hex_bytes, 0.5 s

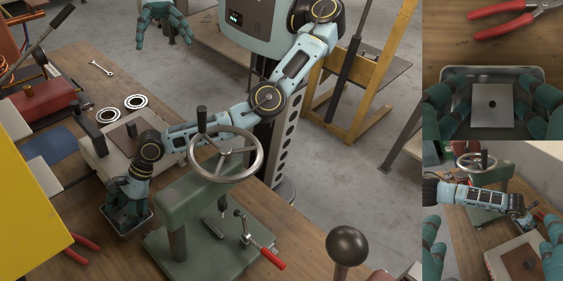R -120 402 771, 22 51 -83, -96 -5 -28, 112, tips 19 -66 131, 19 66 131, -19 66 131, -19 -66 131. L -237 752 462, -41 83 -38, -68 0 74, 57, tips 19 37 131, 19 -37 131, -19 -34 131, -19 34 131. Camera 1646, 0 71 70, 100 0 0

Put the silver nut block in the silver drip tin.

80080080080080080000080080080080080080080080080080080080085180077C8008008007B08008008008008008008007EF800800811800
